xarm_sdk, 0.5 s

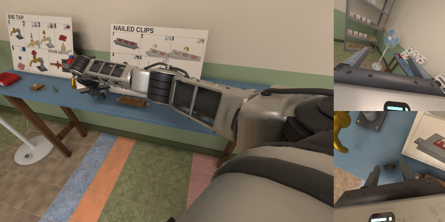R 699 -155 34, 50 -17 -85, -33 -94 0, 54. L 326 499 424, 99 9 -7, 10 -97 23, 110. Head -40 44. Camera 103 -52 430, 55 -46 -70, -64 -77 0
right.set_servo_cartesian([699.5, -154.7, 33.6, -179.9, -31.9, -19.3])
right.set_gripper_position(420)
left.set_servo_cartesian([326.4, 499.5, 423.7, 106.6, -75.9, 78.9])
left.set_gripper_position(850)
head.move(-40.0, 44.4)

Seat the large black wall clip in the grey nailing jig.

right.set_servo_cartesian([699.5, -154.8, 22.5, -179.9, -31.9, -19.3])
right.set_gripper_position(175)
left.set_servo_cartesian([326.5, 499.0, 424.0, 106.5, -75.9, 79.0])
